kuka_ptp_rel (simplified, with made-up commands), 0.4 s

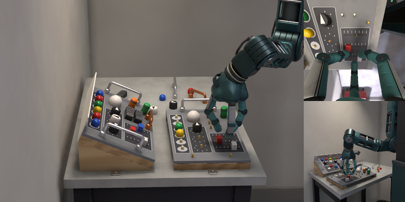R joints -82 -5 114 -41 -103 -104, 185 255 934, 0 0 -100, -99 10 0, 24, tips 0 -23 151, 17 10 151, -17 10 151. Torso joints 823. Base. Camera -83 1463 1546, 34 -85 -40, -93 -38 1

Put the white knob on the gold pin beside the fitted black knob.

PTP_REL {A1 19.84, A2 -2.45, A3 4.39, A4 4.47, A5 9.79, A6 -15.17}
GRIP(43.2)
